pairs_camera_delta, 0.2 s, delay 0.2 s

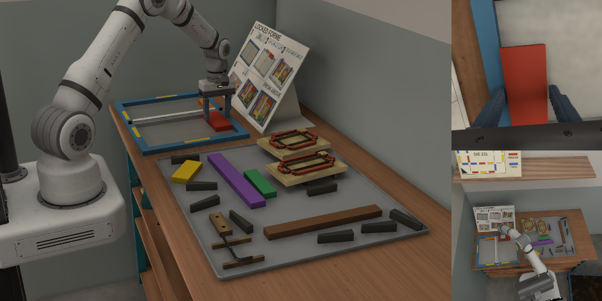R -28 -115 1769, 0 91 42, -93 16 -33, 61. Base. Camera 692, -1 -90 -43

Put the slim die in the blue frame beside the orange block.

position x=+0 y=-24 z=-11
